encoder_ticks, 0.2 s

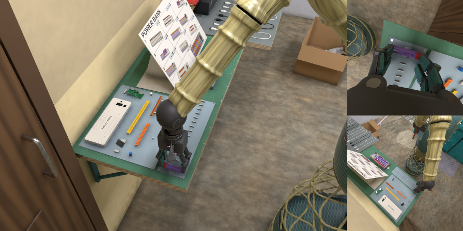R joints 139 -9 23 97 -13 -43 -42, 733 58 26, 0 0 -100, 96 -27 0, 64. Torso joints 520. Camera 650 665 926, 8 -67 -74, -100 -9 -3
3628,1943,2310,3149,1904,1563,1572,64,520

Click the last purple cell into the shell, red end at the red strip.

3634,1946,2312,3149,1905,1556,1572,54,520
